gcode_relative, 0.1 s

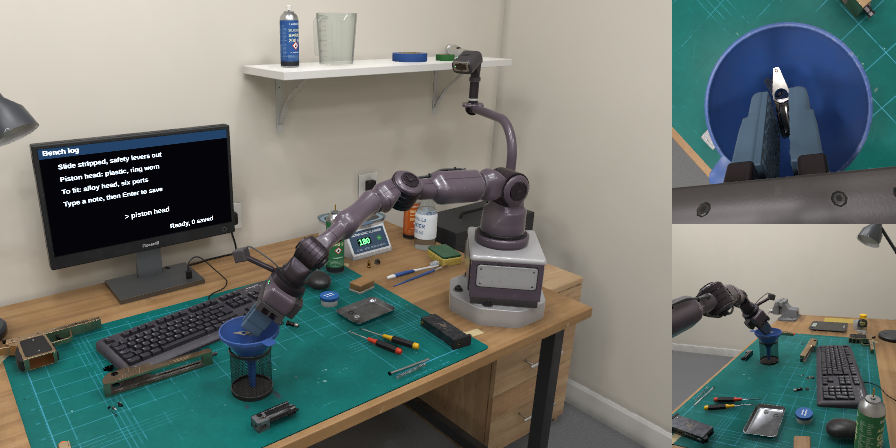R 490 465 146, 60 11 -79, 18 -98 0, 11. Camera 164 1433 700, 16 -93 -33, -98 -17 0

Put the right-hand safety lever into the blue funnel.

G91 G1 X0.3 Y-0.4 Z-5.1 A0.0 B0.0 C0.0 S0.0
